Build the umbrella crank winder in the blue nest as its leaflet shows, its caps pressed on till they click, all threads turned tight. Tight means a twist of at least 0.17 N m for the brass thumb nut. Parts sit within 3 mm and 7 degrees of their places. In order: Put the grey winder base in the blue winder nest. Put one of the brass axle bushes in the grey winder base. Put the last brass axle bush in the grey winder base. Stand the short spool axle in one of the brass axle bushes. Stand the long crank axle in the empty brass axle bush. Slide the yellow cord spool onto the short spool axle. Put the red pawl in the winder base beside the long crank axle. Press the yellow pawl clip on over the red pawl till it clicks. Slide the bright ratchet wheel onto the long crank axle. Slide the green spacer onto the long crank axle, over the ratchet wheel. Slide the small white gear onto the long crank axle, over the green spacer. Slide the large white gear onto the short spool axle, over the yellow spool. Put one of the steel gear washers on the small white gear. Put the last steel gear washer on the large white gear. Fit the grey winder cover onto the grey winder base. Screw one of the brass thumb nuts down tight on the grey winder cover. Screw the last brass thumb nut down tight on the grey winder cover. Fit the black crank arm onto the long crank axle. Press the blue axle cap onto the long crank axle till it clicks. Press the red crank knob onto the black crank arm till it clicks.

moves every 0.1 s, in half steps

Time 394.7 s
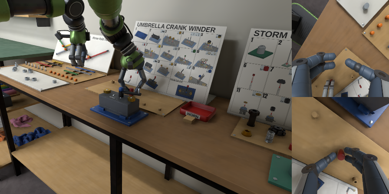C522 R488567441500600500400500495018t500482645i512517647m488517647e475471364 L436547450500600501502499600020t500519630i512482630m488482630e383491363

Rt500505500i500494500m500495500
Rt500505500i500494500m500495500
Rt500505500i500494500m500494500
Rt500501499i500499499m500498499
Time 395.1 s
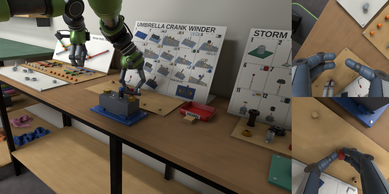C522 R488567441500600500400500495011t500485646i512512648m488513648e475471364 L436547450500600501502499600020t500519630i512482630m488482630e383491363

Rt500504498i500497498m500497498
Rt500507497i500495497m500494497
Rt500509496i500493497m500493497
R501496497
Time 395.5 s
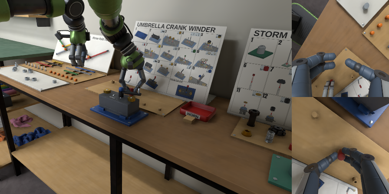C522 R488567441500600500400500495009t500486645i512512646m488513647e475471364 L436547450500600501502499600020t500519630i512482630m488482630e383491363

R501486493t500508497i500494498
R504476485
R509464461t500507498
R516454436
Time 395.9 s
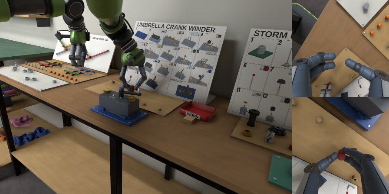C522 R489563438500600500400500495009t500486645i512512646m488513646e475475358 L436548450500600500502500600020t500519630i512482630m488482630e383491363

R519446410
R524440395 L500498496
R525438388
R525438388
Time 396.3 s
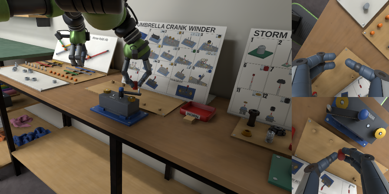C522 R493552421500600501400500495009t500486645i512512646m488513646e477486336 L436547449500600501502499600020t500519630i512482630m488482630e383491363

R524440391
R522444401
R517454420
R512468442
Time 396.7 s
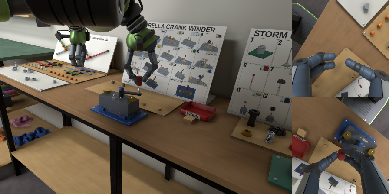C522 R497543405500600501400500495009t500486645i512512646m488513646e478490318 L436547449500600501502499600020t500519630i512482630m488482630e383491363

R508482468
R502492486
hold
hold
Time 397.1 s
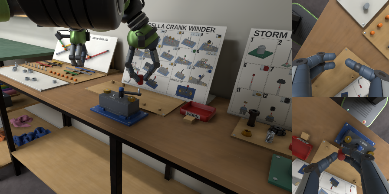C522 R497542402500600500400500495009t500486645i512512646m488513646e479491315 L436547450500600501502499600020t500519630i512482630m488482630e383491363

hold
hold
R499502487503500503500
R499506478504500505500
R498510477504502505500
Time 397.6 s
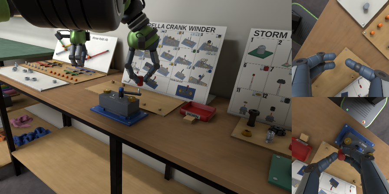C522 R497543400498600502400499495009t500486645i512512646m488513646e479491313 L436547450500600501502499600020t500519630i512482630m488482630e383491363

R498510486503500503500
R499512492503500501500
R500512496
R499512498
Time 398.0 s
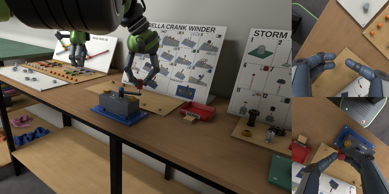C522 R497545399498600503400498495009t500486645i512512646m488513646e479491310 L436547449500600501502499600020t500519630i512482630m488482630e383491363

R499510498
hold
hold
hold
R499506498t500509496i500492497m500491497
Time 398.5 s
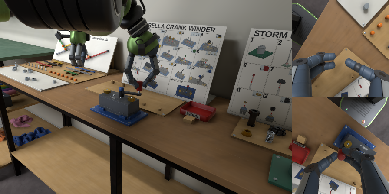C522 R497546399498600503400498495009t500486645i512512646m488513646e479491310 L436547449500600501502499600020t500519630i512482630m488482630e383491363

R499510498t500516493i500487495m500486495
R499514498t500519490i500484493m500484493
R499514498t500519491m500484493
R499514498
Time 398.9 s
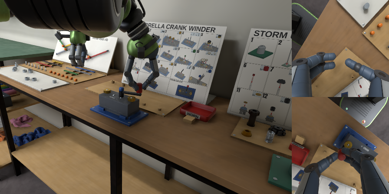C522 R497548399498600503400498495007t500488644i512511646m488513646e479491310 L436547449500600501502499600020t500519630i512482630m488482630e383491363

R499514498m500483492
R499514498
R497518499
R497520499
